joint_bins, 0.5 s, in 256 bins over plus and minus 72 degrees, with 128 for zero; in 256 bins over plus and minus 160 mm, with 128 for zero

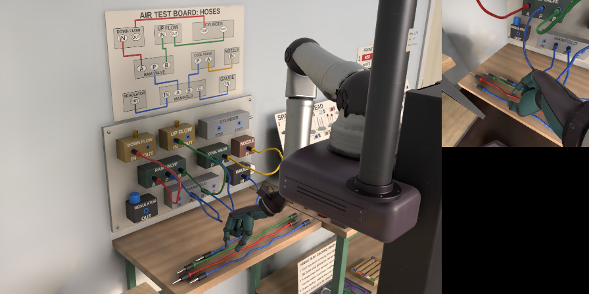R joints 30 85 8 111 -55 -47 21, 394 49 904, -9 51 -86, 99 16 -1, 10, tips 15 29 124, 15 64 126, 6 44 74, -10 40 66, -22 40 59. Torso joints 964. Base. Camera -405 790 1604, 71 -61 -35, -66 -75 0

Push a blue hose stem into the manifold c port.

124 134 137 114 133 133 137 25 128 128 128 128 128 128 128 128 128 128 128 128 128 128 128 128 128 128 128
